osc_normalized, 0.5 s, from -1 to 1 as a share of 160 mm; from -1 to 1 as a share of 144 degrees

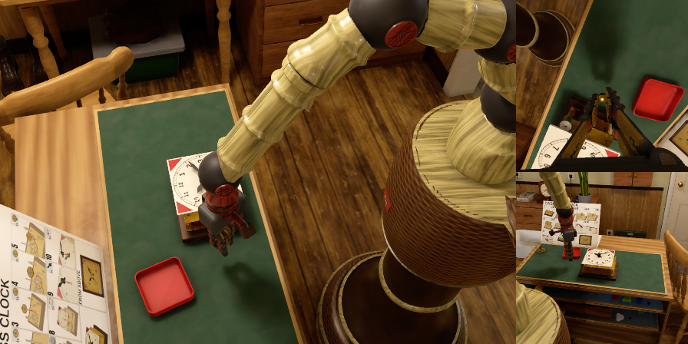R 600 138 98, 0 -1 -100, 72 69 -1, 13. Base. Camera 556 718 1220, -3 -57 -82, -100 1 3

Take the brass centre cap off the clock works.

[-0.077, 0.242, -0.343, 0.000, 0.000, 0.000, 1.00, 0.000, 0.000, 0.000]
